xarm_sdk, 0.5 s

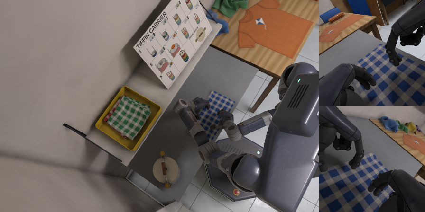R 288 -78 39, 19 4 -98, 47 -88 6, 53, tips 15 13 124, 24 81 125, 7 81 125, -10 40 66, -21 39 60. L 403 -77 36, -24 1 -97, 26 96 -5, 53, tips 15 -13 124, 24 -81 125, 7 -81 126, -10 -40 66, -21 -40 59. Base. Camera 206 372 1484, 29 -21 -93, -82 -56 -13
right.set_servo_cartesian([287.6, -77.8, 39.4, 176.7, -10.9, 28.4])
right.set_gripper_position(469)
right.move_thumb(14.7, 12.9, 124.1)
right.move_index(23.9, 81.0, 125.1)
right.move_middle(6.6, 80.7, 125.3)
right.move_ring(-9.7, 39.8, 65.9)
right.move_little(-20.9, 39.3, 59.6)
left.set_servo_cartesian([403.1, -76.5, 36.1, -177.1, -13.4, 164.3])
left.set_gripper_position(470)
left.move_thumb(14.7, -12.9, 124.3)
left.move_index(24.0, -80.8, 125.3)
left.move_middle(6.6, -81.1, 125.5)
left.move_ring(-10.1, -40.3, 66.4)
left.move_little(-21.3, -39.5, 58.9)
base.move(0.0, 0.0, 0.0)

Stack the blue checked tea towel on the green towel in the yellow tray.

right.set_servo_cartesian([287.6, -77.4, 29.5, 176.7, -10.9, 28.3])
right.move_thumb(14.8, 13.4, 124.1)
right.move_index(23.9, 81.2, 125.1)
right.move_middle(6.5, 80.4, 125.3)
right.move_little(-21.1, 39.3, 59.4)
left.set_servo_cartesian([403.3, -77.1, 29.4, -177.0, -13.3, 164.4])
left.set_gripper_position(473)
left.move_thumb(14.8, -12.8, 124.3)
left.move_index(23.9, -80.7, 125.3)
left.move_middle(6.6, -81.3, 125.5)
left.move_ring(-10.2, -40.3, 65.8)
left.move_little(-21.6, -39.7, 58.7)
base.move(0.0, 0.1, 0.0)
